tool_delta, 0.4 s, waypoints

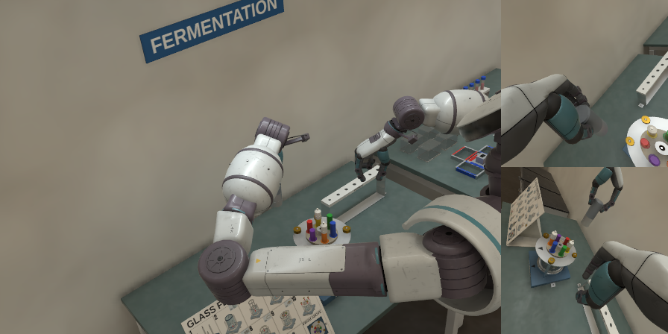R 282 1047 1445, 0 100 0, -100 0 8, 17, tips 22 32 153, 23 84 155, 9 54 93. L -44 964 1386, -1 100 0, 29 1 -96, 38, tips 21 -29 153, 33 -87 155, 8 -86 154. Base. Camera 1378, -7 55 83, 99 12 0

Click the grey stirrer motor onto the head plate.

R501500500500500500499t500500500i500500500m500501500 L574558494500501536485t504461487i498521494m500517493 B500500500
